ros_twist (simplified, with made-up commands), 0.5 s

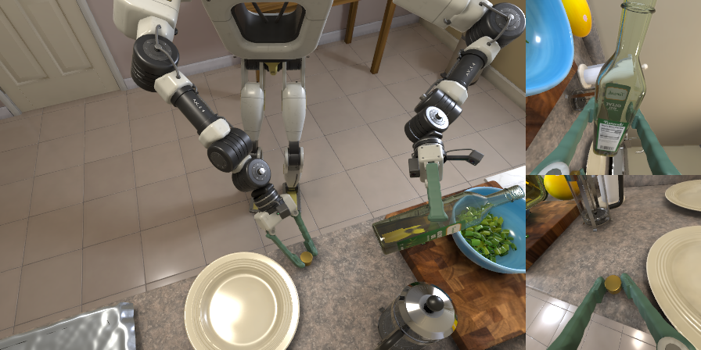R 764 129 20, 54 55 -64, 72 -70 0, 30. L 748 392 198, 99 -8 -12, 9 -35 93, 60. Camera 1100 87 819, -59 -8 -80, -7 100 -5

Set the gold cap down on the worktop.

right_twist: {linear: {x: 0.000, y: 0.000, z: 0.003}, angular: {x: 0.00, y: 0.00, z: 0.00}}
right_gripper: {position: 0.047}
left_twist: {linear: {x: -0.004, y: 0.006, z: -0.010}, angular: {x: -0.34, y: -0.08, z: 0.00}}
left_gripper: {position: 0.050}
